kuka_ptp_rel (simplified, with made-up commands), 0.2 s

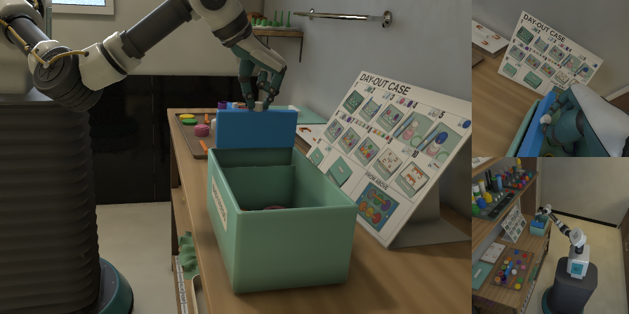R joints 49 55 81 60 -91 2, 536 -544 1017, 1 16 -99, 100 -7 0, 5, tips 15 33 124, 16 60 126, 6 45 63, -10 42 56, -22 42 51. Torso joints 274. Base. Camera 289 -1290 1186, 25 91 -34, 97 -25 4

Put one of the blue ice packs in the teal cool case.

PTP_REL {A1 -2.68, A2 0.39, A3 0.28, A4 1.11, A5 2.20, A6 0.21}
GRIP(0.0)
